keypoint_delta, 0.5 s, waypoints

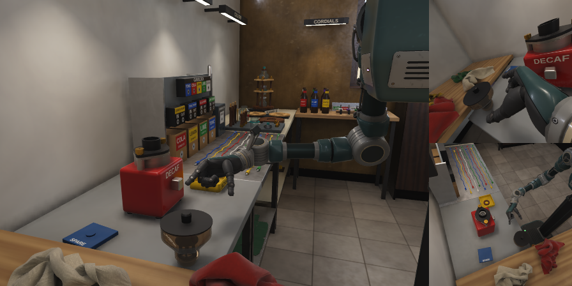R -16 312 761, -25 43 -87, -97 -18 18, 71, tips 15 -12 123, 15 105 124, 6 44 74, -10 40 66, -22 39 60. Base. Camera 1167, 0 25 97, 100 1 0

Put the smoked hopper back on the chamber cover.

R544565487444469484452454528t500500501i500500500m500500499r500500500l500500500 B500500500
